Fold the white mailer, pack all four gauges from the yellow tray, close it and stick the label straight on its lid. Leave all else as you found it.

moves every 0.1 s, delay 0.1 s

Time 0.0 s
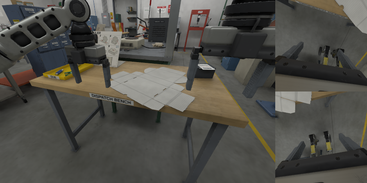C531 R546534307500600500596500473110e599511271 L460547342500600500596500474110e406523306 E516531

hold
E500510
E500532
E499557
E499569
E499559
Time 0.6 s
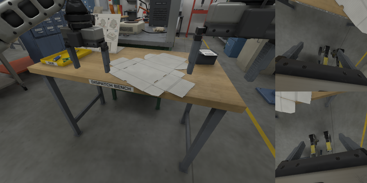C542 R546530309500600500596500474110e599507273 L460543343500600500596500474110e406519307 E516542

hold
hold
hold
hold
hold
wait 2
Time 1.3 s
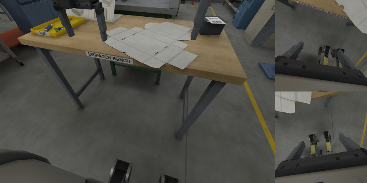C549 R546527311500600500596500474110e599504274 L460540345500600500597500474110e406517309 E516549

R500499500 L500499500
R500495500e500495500 L500495500e500495500
R500489500e500489500 L500489500e500489500
R500484500e500484500 L500484500e500484500
R500480500e500481500 L500480500e500481500
R500476500e499477500 L500476500e501478500
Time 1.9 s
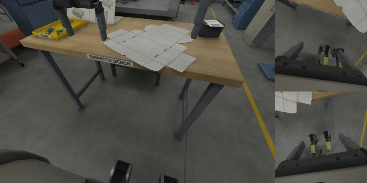C549 R546527311500600500596500474110e599504274 L460540345500600500597500474110e406516309 E516549

R500474500e499477500 L500474500e501477501
R500476500e499477500 L500476500e501477500
R500480500e500480500 L500480500e500479500
R500481500e500480500 L500481500e500480500
R500480500e500480500 L500479500e500480500
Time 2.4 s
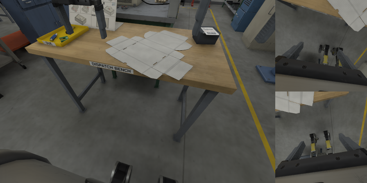C549 R546525311500600500596500474110e599503274 L460539345500600500597500474110e406516309 E516549

R500480500e500480500 L500480500e500480500
R500481500e500481500 L500481500e500481500
R500482500e500481500 L500482500e500481500
R500482500e500481500 L500482500e500481500
R500480500e500481500 L500480500e500481500
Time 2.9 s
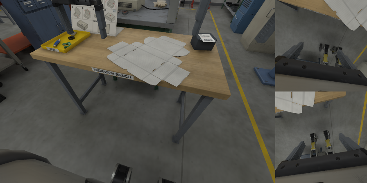C549 R546525311500600500596500474110e599503274 L460538345500600500597500474110e406516309 E516549

R500481500e500481500 L500481500e500481500
R499481500e500481500 L500481500e500481500
R500482500e500481500 L500482500e499481500
R500481500e500481500 L500481500e500481500
R500482500e500481500 L500482500e500481500
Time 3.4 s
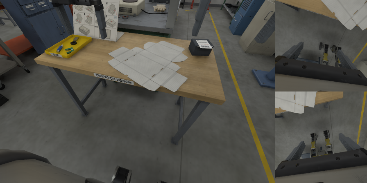C549 R546525311500600500596500474110e599503274 L460538345500600500597500474110e406516309 E516549

R500482500e500481500 L500481500e500481500
R500481500e500481500 L500481500e500481500
R500481500e500481500 L500481500e500481500
R500483500e501482500 L500484500e499482500
R500489500e502486500 L500489500e498485499
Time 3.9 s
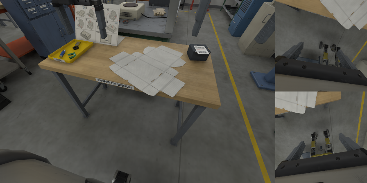C549 R546526311500600500596500474110e599504274 L460539345500600500597500474110e406516309 E516549

R500495500e502493500 L500495500
hold
hold
L500499500
hold
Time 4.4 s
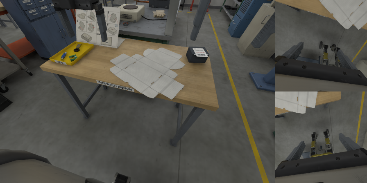C549 R546527311500600500596500474110e599504274 L460540345500600500597500474110e406516309 E516549

hold
B501500503
B502500511
B503500522
L499500500 B505500533
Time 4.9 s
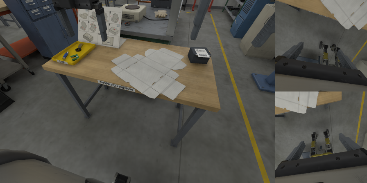C549 R546527311500600500596500474110e599504274 L460540345500600500597500474110e406516309 E515549

B507500542
R499500501 L499500500 B509500550
L499500500 B510501558
B511501566
B511501571
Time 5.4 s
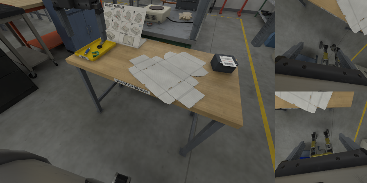C549 R546527311500600500596500474110e599504274 L460540345500600500597500474110e406516308 E515549

L499500500 B512501575
B513501578
B513501581
B513501581
B513501580
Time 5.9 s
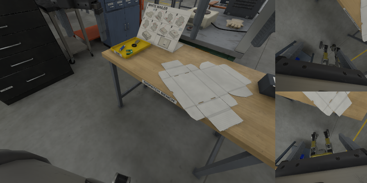C549 R546527311500600500596500474110e599504274 L459540345500600500597500474110e405516308 E516549

B513501577
B512501573
B511500567
B510500561
B509500554
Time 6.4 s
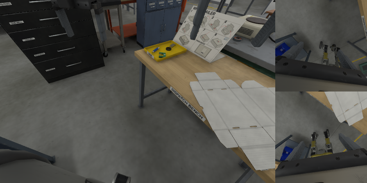C549 R546527311500600500596500474110e599504274 L460540345500600500597500474110e406516308 E516549

L501500500 B507501546
B506501537
B504500526
L501500500 B503500516
R502500499 L502499500 B502500506
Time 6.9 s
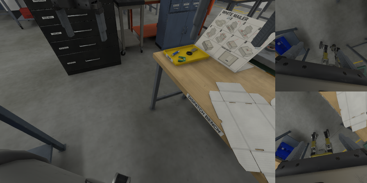C549 R546527311500600500596500474110e599504274 L460540345500600500596500474110e406516308 E516549

B508500501
B519500500
B533500500
B544500500
B553500501
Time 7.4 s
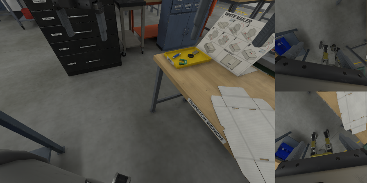C549 R546527311500600500596500474110e599504274 L460540345500600500597500474110e406516309 E516549

B560500501
B564500501
B564500501
B562500501
B557500501
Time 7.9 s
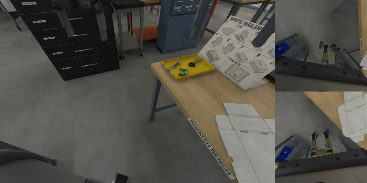C549 R546527311500600500596500474110e599504274 L460540345500600500597500474110e406516308 E516549

B550500500
B540500500
B529500500
B516500501
B505500499
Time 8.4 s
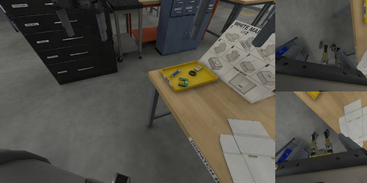C549 R546527311500600500596500474110e599504274 L460540345500600500597500474110e406516308 E515549

B500500493
B501500484
B503500475
L501501502 B505500467
R501500500 B506500459
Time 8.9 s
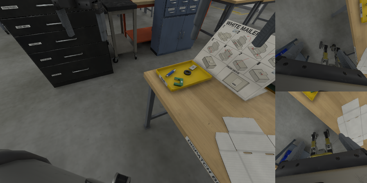C549 R546527311500600500596500474110e599504274 L460540345500600500597500474110e406516309 E516549

L501500500 B507500451
B508499444
B508499438
R501500499 L501500500 B509500432
B509500427
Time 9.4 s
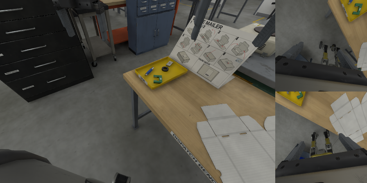C549 R546527311500600500596500474110e599504274 L460540345500600500597500474110e406516309 E516549

B510499424
L501500500 B510499421
B510499418
B510499417
B511499417
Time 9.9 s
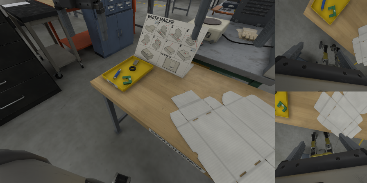C549 R546527310500600500596500474110e600504274 L461540345500600500597500474110e406516309 E516549

B511499418
B510499420
B510500423
B509500426
B509500430
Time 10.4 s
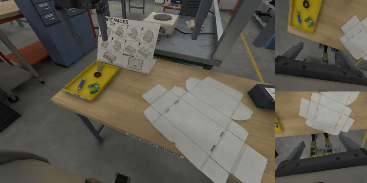C549 R546527310500600500596500474110e600504274 L461540345500600500597500474110e406516309 E516549

B508499436
R500500500 B507499442
B506499449
L499500499 B506500456
B505500464
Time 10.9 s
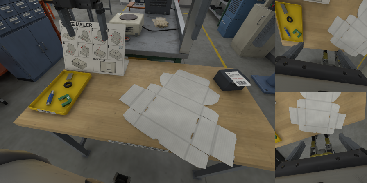C549 R546527311500600500596500474110e599504274 L460540345500600500597500474110e406516309 E516549

L499500500 B504500472
R499500500 B502500481
L499500500 B501500490
L498500500
hold
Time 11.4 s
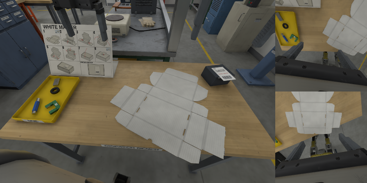C549 R546527311500600500596500474110e599504274 L460540345500600500597500474110e406516309 E516549

hold
hold
R508518503500501500500e510500491 L512515505500501500500e504497502
R517537507500503501500e519500483 L524531510500503499500e509495505
R524550510500504501500e523504480 L533541514500504499500e516501511
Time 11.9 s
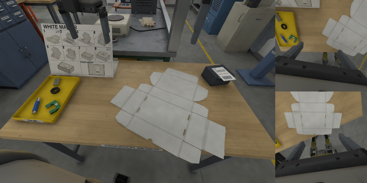C549 R549535312500600500596500472110e604504271 L465547347501600500596499472110e408515310 E516549

R526554510501504501500e521515485 L536544515500504499500e522510516
R526556510501504501500e520525489 L537547515499505499500e526515516
R526556511500505501500e517528491 L537548515500505499500
R526556511500505501500e514528492 L537548516500505499500
R525556511501504501500e512529492 L538548516500504499500
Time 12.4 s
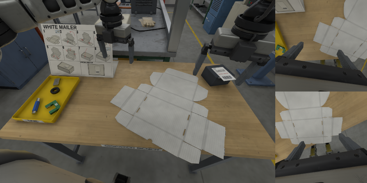C549 R563565318498600500593502464110e613516265 L484572355502600498593498464110e422523318 E516549

R526557510501504501500e511531491 L538548515500504499500
R526556510501505501500 L537548515500505499480
R525556511501505501500 L536548515500505498500
R522557511501504501480 L534550515501505498500
R518558512500504500500 L529552513501504499500
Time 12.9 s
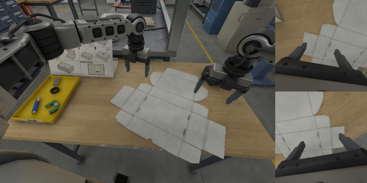C549 R576595324496600502590504456104e616531262 L503597363503600497590496456090e443535323 E516549

R512557512501504500500 L524552510500504499500
R505549510501504501500 L515546507500503499500
R501539507 L508538504501502499500
R498527504 L504528501
R498519502 L502520500
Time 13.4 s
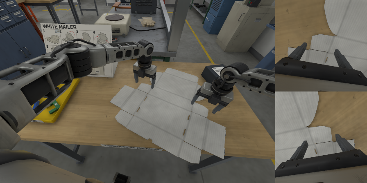C549 R580619328495600502588505452090e613542265 L511619366505600497587495452090e457547320 E516549

R498513502 L501513500
R500509501 L501508500500500500500
R500504500 L501504499
hold
L500501500
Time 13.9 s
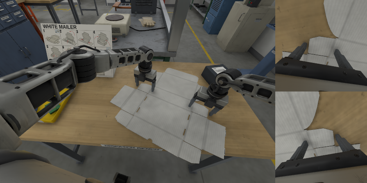C549 R579623328495600503588505452090e611544266 L511623366505600497587495452090e459549319 E516549

hold
L500500500
R499501500
R497501502500501500500 L503501499
R494502503 L506502497
R491502505 L508502495
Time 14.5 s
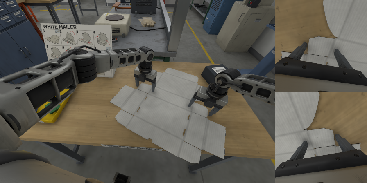C549 R579623329496600502587504451091e611545267 L512624366504600498587495452090e459550319 E516549

R490502505 L509502495
R491501504 L508501496
R492500504
R492498504 L507499496
R492496504 L507496496
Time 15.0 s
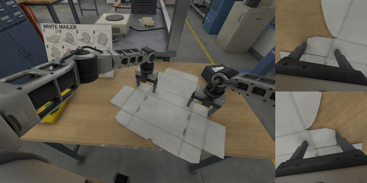C549 R578624329498600501587503451092e610545268 L513624365503600498588497452091e460550319 E516549

R492492504 L508493495
R492489504 L509490495
R492487504 L509488494
R491486505 L510487494
R489484506 L512485493e500490502
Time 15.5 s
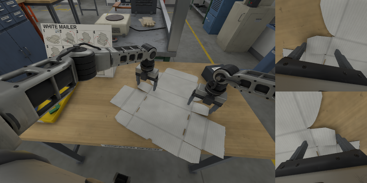C549 R577619330498600501587503451092e610543268 L513618365502600499588497452092e459547320 E516549

R487482507 L514484492
R484481508 L516483491
R484484508 L517485491
R492494504 L508495495
R503504498502499504500 L497505502498501496500
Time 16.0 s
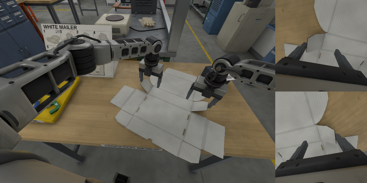C549 R573611332497600502587503451091e609539270 L518611363503600499588497452091e460543321 E516549

R512507493505500510500 L488508507494501490500
R517504490509502516460 L484504510491499483460
R527505487514510521460 L475505516489490477460
R531510486516516524466 L472509519488483474463
R522513491516513523500 L480513513489487475500
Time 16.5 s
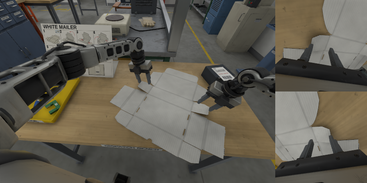C549 R584615326470593522575537445044e622544248 L507614369535593486586462466044e446550320 E516549

R507512498515505519500 L494512504492495478500
R501507501509501511500 L501508500496499487500
hold
L500500500500500499500
hold
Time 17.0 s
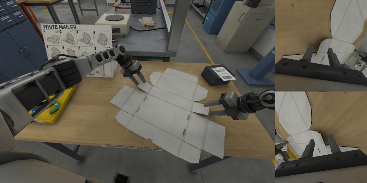C549 R586618326455582536563557448044e624548240 L506618370555582481577442473044e444556318 E516549

hold
R492502505e498498508 L508502497
R485502510 L515502494
R486495510 L515496494
R490487507500500499500 L510488495500500501500
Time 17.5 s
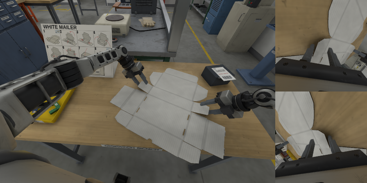C549 R582617329455582536564557448044e623548243 L510618368554582481577443473044e445556318 E516549

R489481506497500496500 L511481494501500505500e496486505
R487481507494498492500 L513480492503501510500
R487491505491490487500 L511490492507510515500
R490501501489484484460 L506501492508517517460
R495504500492488489460 L503503496505513512460
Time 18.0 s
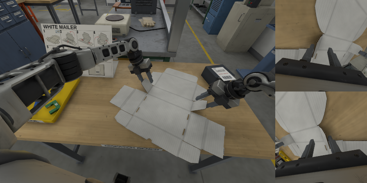C549 R576612331468592520579538452029e619543255 L515612365534592483583462459035e449549320 E516549

R499502500497495496471 L501501498502505505465
hold
L500500500
hold
L500500500
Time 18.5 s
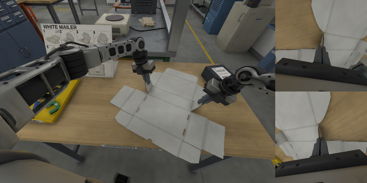C549 R575612331470594517582534454002e618543257 L515612365529594484582466454002e452548320 E516549

R499501501500498500500 L497500497500498499500
R497501503500495500500 L493500493500495499500
R495501506499492500500 L488500490500492500500
R493501508499490500500 L485500487500491500500
R492501508500490500500 L483500486500490500500
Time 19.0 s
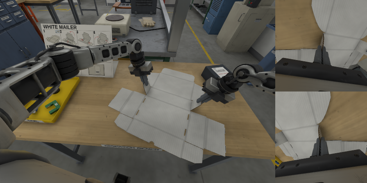C549 R574612334469594513587534463002e616543260 L510612360531594487587466463002e440549320 E516549

R492501507500490500500 L484500485500490500500
R494501506500491500500 L488500487499492499500
R495501504500494500500 L491501491500494499500
R497501502500497500500 L496500495500497500500
R499501501500499500540 L499500499500499500540
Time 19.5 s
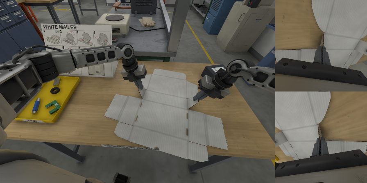C549 R571612336467594509591534475002e613544265 L505612354533594491591466475002e429549318 E516549

R500501501500500500540 L500500500500500500540
R500501501500500500527 L500500500500500500540
hold
R499498501500502502500 L501499500500498499500
R493492504503510508500 L508492500498490492500
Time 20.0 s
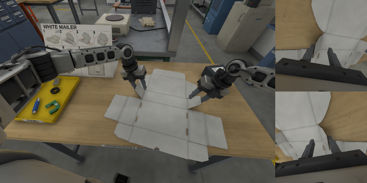C549 R571612336466594509590535474044e612544265 L505612354534594491591465476044e428549317 E516549

R487486506505517513500 L515486499497484486500
R480487507505513513500 L521487496497488486500e491503496
R476492508504505510500 L524493494499495490500
R474501508502500504500 L527501493500499496500
R474508507500500499500 L526508492500500501500
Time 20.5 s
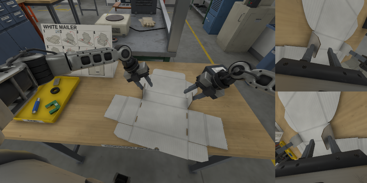C549 R560608340453586522577552463044e613547263 L516607352551586495585448492044e427551316 E516549

R477514506498500496500 L523515493500500504500
R481518505498500495500 L519519495500500505500
R487520504498500496500 L513520496501500505500
R492519502498500496500 L508519497501500505500
R495516501498500497500 L505516499
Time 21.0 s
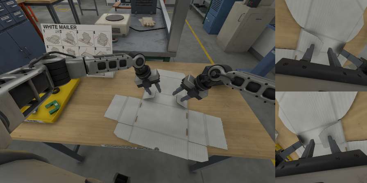C549 R551616343460589519581545462044e606549270 L525616350544590496589456491044e438554318 E516549

R497513501499500497500 L503513499500500502500
R499507500 L501507500
R499503500 L500503500500500501500
L500503500
R499503500
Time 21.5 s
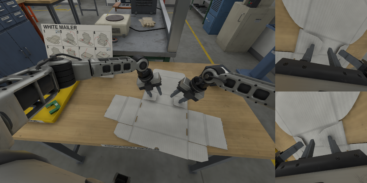C549 R550619343462591518582542461044e604550272 L526619350542591496590458491044e441555318 E516549

R500501500e501497500 L500501500
R502493498500500502500 L497493500500500499500
R505483497 L493483500500500498500e487490502
R511476496501500502500 L487476503500500497500
R517478495502500502500 L482478505499500497500
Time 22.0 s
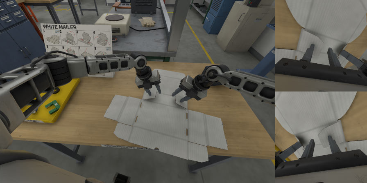C549 R553613342460590519581544461044e607547269 L523613350544590496589456491044e436552318 E516549

R522485493501500502500 L478484506
R522490491 L478490505500501500500
R512496477 L484496498501501503500
R500501462500501500512 L490500490501502505500
R491504454498508500500 L494502481501503508500
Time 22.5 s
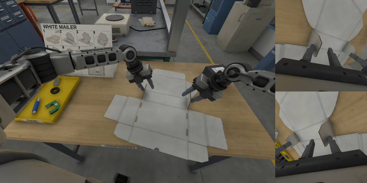C549 R560609331459589520580545461046e617544258 L513609350542591496590458490044e428549317 E516549

R486504454497518500500 L495503477502503510540
R481505457495526501500 L497506475502504510540
R478505460494531501500 L500508474502504511540
R477506463494533500500 L504510475502504511527e515495505
R477505464495534500500 L508510476502504511500
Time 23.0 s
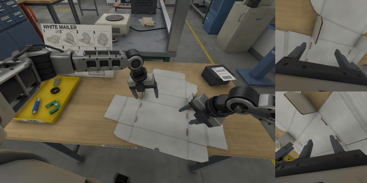C549 R550611309471591529553541426056e622545249 L513612337523597497596476482110e431547319 E516549

R477505463495534501500 L510511478502504511500
R477505463495534501500 L512511480502503510500
R477505464494534501500 L511510484501503509500
R477506465495534501500 L510508487501503508500
R478511467498531501500 L509507489501502506500
